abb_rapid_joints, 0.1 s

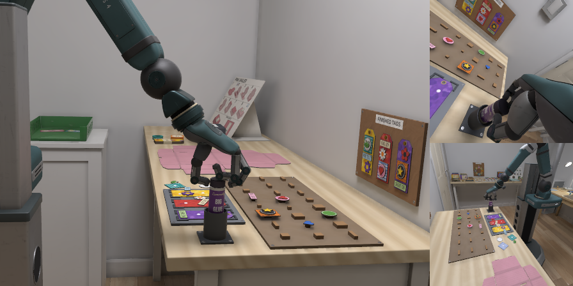R joints 105 15 129 -1 0, -51 -461 96, 0 0 -100, -26 -97 0, 20, tips 17 23 106, 17 72 107, 6 44 74. Torso joints 595. Base. Camera -942 -298 343, 97 -17 -17, -16 -99 4
MoveAbsJ [105.4,15.0,129.4,-1.3,-0.3], vmax, fine, tool0;
g_MoveTo 20.4;
Set_thumb [16.9,22.6,106.4];
Set_index [16.6,72.4,107.3];
Set_middle [6.2,43.6,74.1];
Set_torso [595.1];
Set_base [0.0,0.0,0.0];

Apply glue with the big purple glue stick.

MoveAbsJ [105.4,15.0,129.4,-1.3,-0.4], vmax, fine, tool0;
g_MoveTo 11.8;
Set_thumb [17.9,29.3,106.4];
Set_index [17.2,67.6,107.8];
Set_middle [6.2,43.6,75.0];
